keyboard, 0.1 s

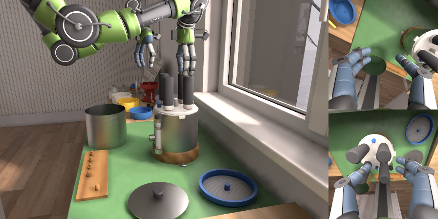R 68 117 844, -1 100 0, 25 0 -97, 55, tips 0 -36 145, 12 36 147, -12 35 146. L -82 120 1063, 0 100 1, 60 1 -80, 55, tips 0 37 145, 12 -35 146, -12 -36 147. Base. Camera 452, 0 29 96, 100 1 0

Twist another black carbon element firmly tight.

R> d2 w1 q1
